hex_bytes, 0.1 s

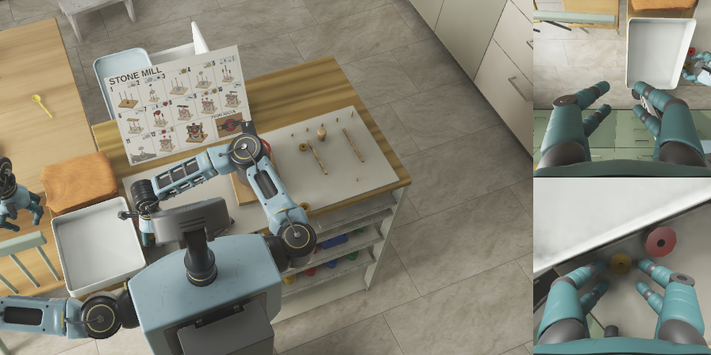R -318 1623 868, 0 100 1, -1 -1 100, 41, tips 19 -29 131, 19 28 131, -19 28 131, -19 -29 131. L -599 1349 766, 1 100 0, 93 -1 38, 31, tips 19 23 131, 19 -24 131, -19 -24 131, -19 24 131. Base. Camera 1649, 0 83 55, 100 -1 0

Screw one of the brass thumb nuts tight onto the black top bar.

800800800800800800D88800800800800800800800800800800800800800800800800800800B7A800800800800800800800800800800800800800800800
